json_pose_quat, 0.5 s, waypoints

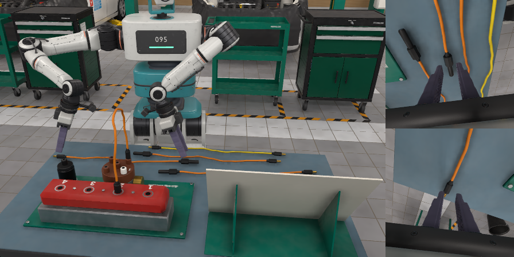R 378 -398 56, 5 -34 -94, 99 16 0, 26. L 410 94 55, 3 34 -94, -100 10 0, 30. Base. Camera 1578 148 759, -89 -1 -46, -1 100 -1
{"right": {"position": [0.378, -0.398, 0.056], "rotation": [0.133, 0.638, 0.750, -0.114], "gripper": 0.026}, "left": {"position": [0.410, 0.094, 0.055], "rotation": [0.127, -0.661, 0.730, 0.117], "gripper": 0.030}, "base": [0.000, 0.000, 0.000]}

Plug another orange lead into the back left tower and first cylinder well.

{"right": {"position": [0.374, -0.401, 0.027], "rotation": [0.118, 0.728, 0.663, -0.126]}, "left": {"position": [0.412, 0.092, 0.028], "rotation": [0.125, -0.670, 0.722, 0.119]}}
